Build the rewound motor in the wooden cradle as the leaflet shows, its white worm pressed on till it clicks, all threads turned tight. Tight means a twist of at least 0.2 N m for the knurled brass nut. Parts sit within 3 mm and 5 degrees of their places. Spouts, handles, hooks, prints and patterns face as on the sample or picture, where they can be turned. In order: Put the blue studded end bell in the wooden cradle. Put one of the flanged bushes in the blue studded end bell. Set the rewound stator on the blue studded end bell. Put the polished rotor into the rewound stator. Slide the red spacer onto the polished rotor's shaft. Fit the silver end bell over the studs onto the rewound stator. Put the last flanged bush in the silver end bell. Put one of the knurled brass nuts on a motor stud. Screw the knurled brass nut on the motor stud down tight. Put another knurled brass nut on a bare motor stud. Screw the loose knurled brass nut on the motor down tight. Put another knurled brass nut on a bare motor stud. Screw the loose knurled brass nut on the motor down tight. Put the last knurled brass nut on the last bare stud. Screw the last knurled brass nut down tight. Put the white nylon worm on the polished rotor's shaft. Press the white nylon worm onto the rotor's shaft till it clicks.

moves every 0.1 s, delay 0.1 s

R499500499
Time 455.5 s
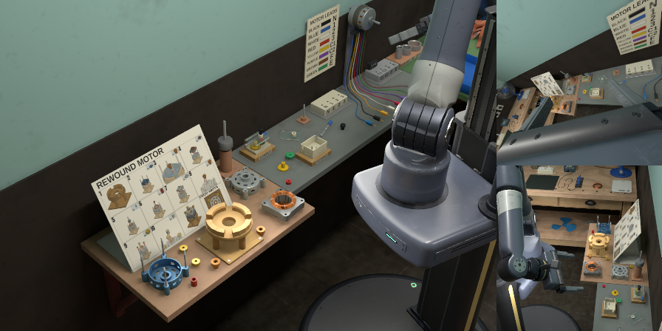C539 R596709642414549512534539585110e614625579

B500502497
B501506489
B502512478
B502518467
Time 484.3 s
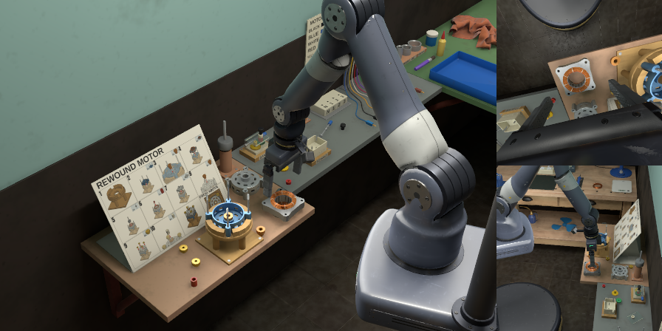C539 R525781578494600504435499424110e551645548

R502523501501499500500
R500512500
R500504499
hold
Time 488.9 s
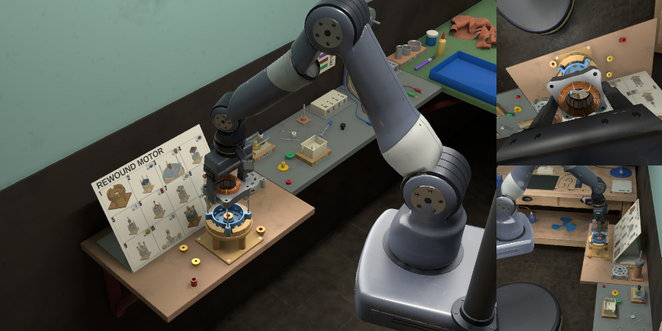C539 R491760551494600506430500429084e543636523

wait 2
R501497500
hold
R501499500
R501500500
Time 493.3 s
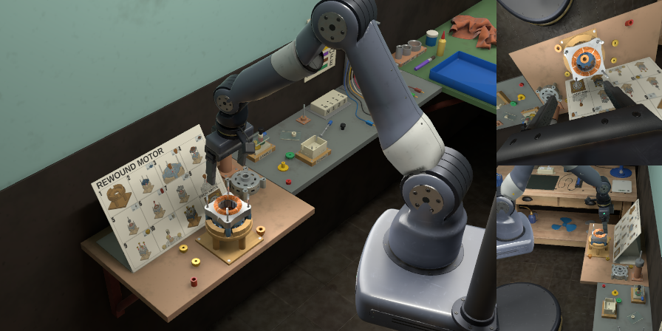C539 R490753568490599510431500428081e546637530

R497495553502500503460
R498496552502500503460
R498497553503500502466
R498498552503500502500
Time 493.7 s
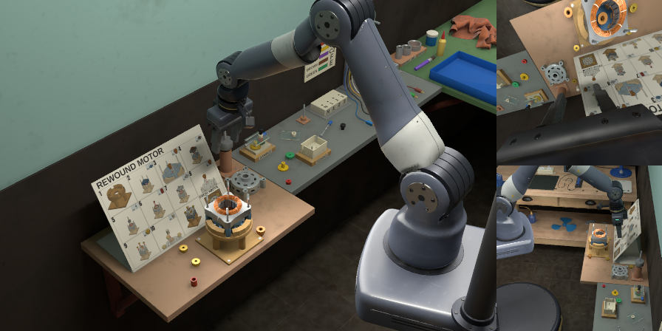C539 R488751591486598512431500428045e546643541

R497499551503500502500
R498501550503500503500
R498506547503500503500
R499514534502500502500
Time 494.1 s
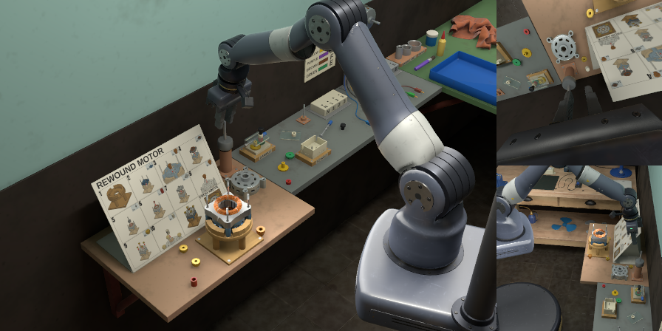C539 R487752614483597516431500428025e545652552

R499521520502500502500
R499523508502500502500
R500520502
R501512499501500501500
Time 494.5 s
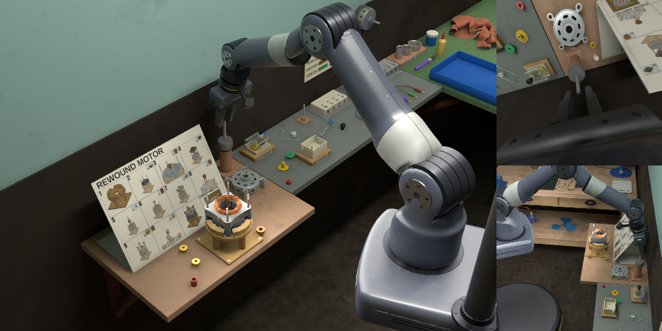C539 R486761622481596518431500428025e543659557

R501504499
hold
hold
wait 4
R500505499
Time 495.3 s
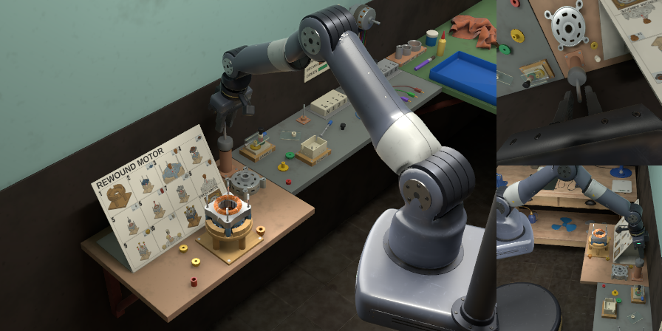C539 R486763622480596519431500428025e543660557

R500510499
R500511499
R500509500
R501505500
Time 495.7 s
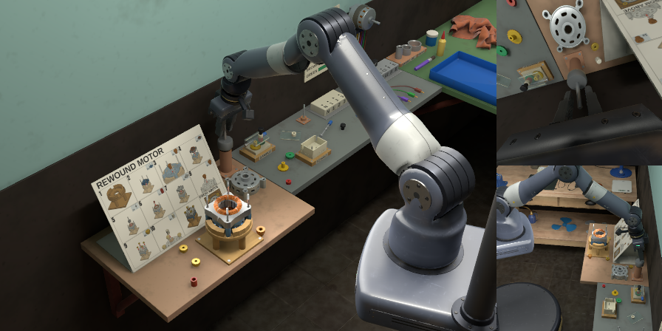C539 R486767622480596519431500428025e542662558

R501501499
hold
R500499499500500500475
R501499500
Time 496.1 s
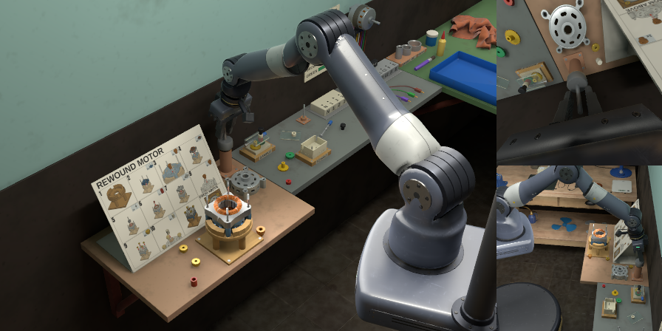C539 R486769621480596519431500428025e542662558

hold
hold
hold
hold
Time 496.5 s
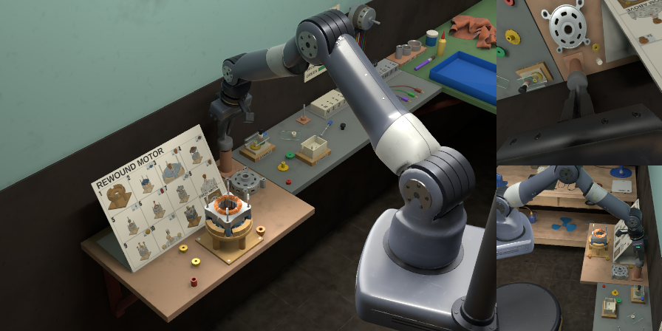C539 R486769622480596519431500428007e542662558

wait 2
R500491499
R500482499
R500472500
R501465499
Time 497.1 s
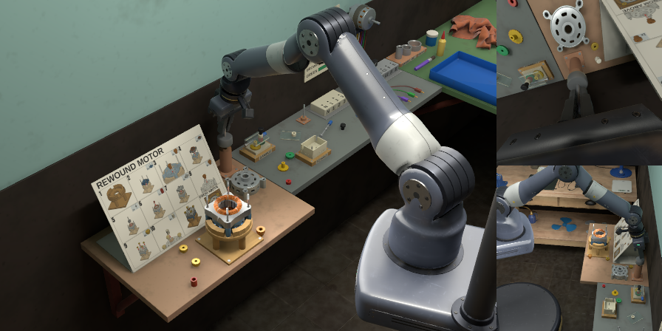C539 R486763622480596518431500428007e543659557

R501464499
R501468499
R500476497
R501483492
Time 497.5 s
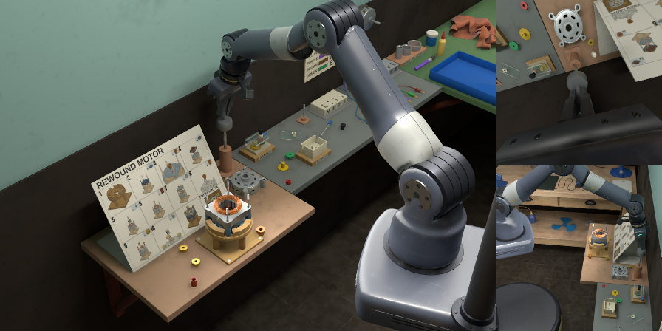C539 R486750621480596518431500428007e546653553

R502485480
R502482467500499500500
R502479457
R503478453500499500500
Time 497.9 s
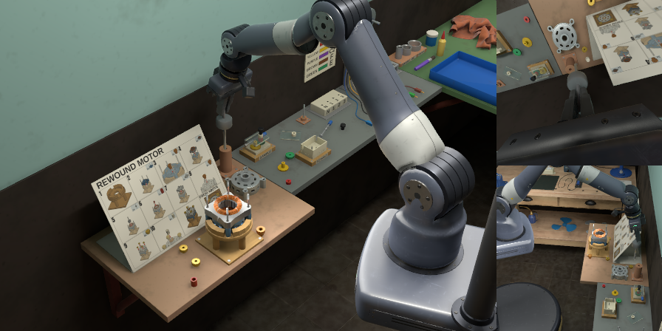C539 R487743608480596519431500427007e549644544

R503478451
R504478450500498500500
R503478451
R503477451
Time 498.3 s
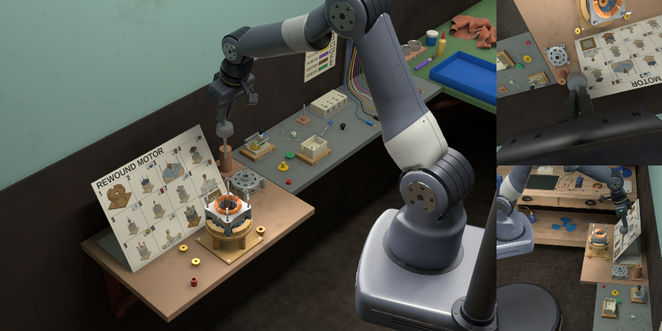C539 R488734587480596519433500426007e555632530

R503478450500499500500
R503480451
R503484450499498500500
R503490450
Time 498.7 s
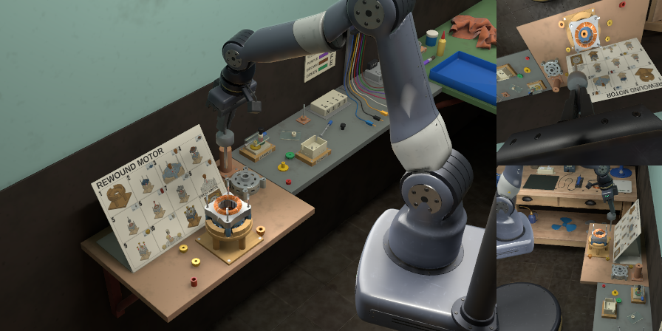C539 R489726565479596518434500425007e562625517

R503506459500498500500
R502523472
R501537486
R501542496499499500500
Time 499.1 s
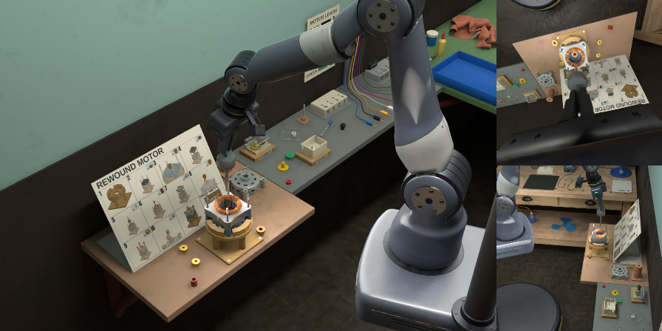C539 R490735552479596518436500423007e561625513

R501536500
R501525500500499500500
R501512500
hold
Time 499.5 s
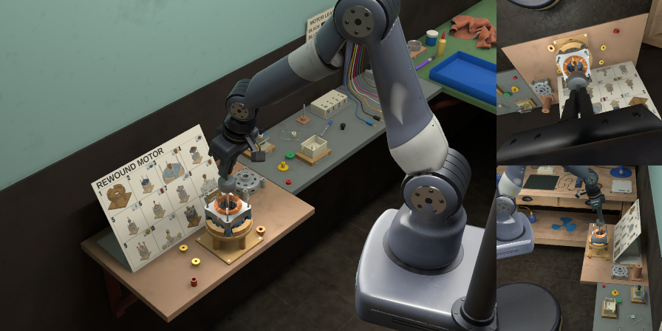C539 R490748552479596517437500422007e554629517

hold
R501498500
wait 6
R502498500
hold
R501498500
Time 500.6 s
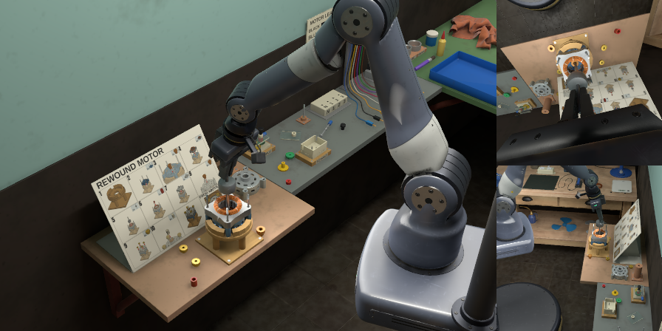C539 R490748552479596517437500422007e554629517

hold
R501500500
R501502500
R501503501
R501503500
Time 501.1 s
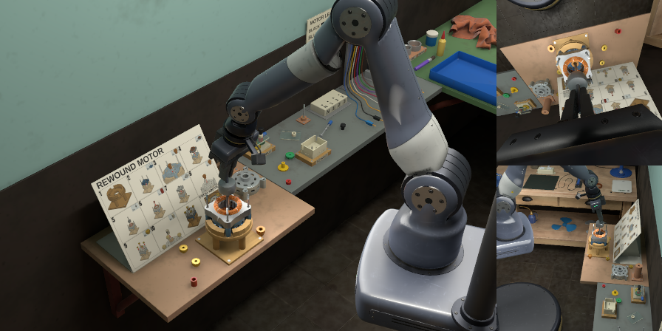C539 R490749552479596517437500422007e553629517

R501503500
R501503500
R501502500
R501501500
